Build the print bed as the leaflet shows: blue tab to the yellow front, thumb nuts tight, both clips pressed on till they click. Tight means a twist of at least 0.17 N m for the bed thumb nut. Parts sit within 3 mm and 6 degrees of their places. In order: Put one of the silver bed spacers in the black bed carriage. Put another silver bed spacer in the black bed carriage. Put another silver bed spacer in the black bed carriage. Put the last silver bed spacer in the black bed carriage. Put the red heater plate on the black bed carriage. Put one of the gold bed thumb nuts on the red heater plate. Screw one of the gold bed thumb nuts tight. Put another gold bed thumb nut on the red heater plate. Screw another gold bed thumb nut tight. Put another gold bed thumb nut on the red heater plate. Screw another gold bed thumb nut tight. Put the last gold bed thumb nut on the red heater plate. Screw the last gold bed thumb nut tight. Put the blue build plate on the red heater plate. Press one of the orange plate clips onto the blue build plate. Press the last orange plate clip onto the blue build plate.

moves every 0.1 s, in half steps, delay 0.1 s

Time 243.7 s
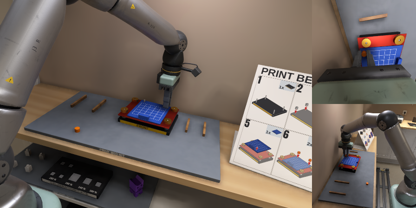C528 R517589416499600500467500406015e451495367

R502504493
R499504493
R498506494
hold
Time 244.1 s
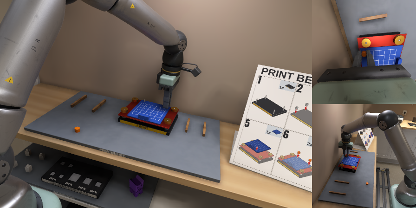C528 R517589416500600500467500406015e450495366

R498506494
R496506495
R496506498
hold
R497506500
R497506503
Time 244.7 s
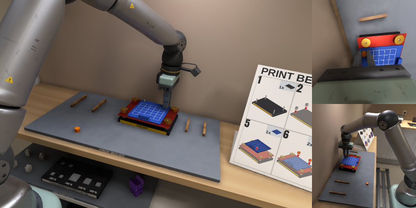C528 R517589416500600500467500406015e450495366

R500506503
R501506504
hold
R504506502
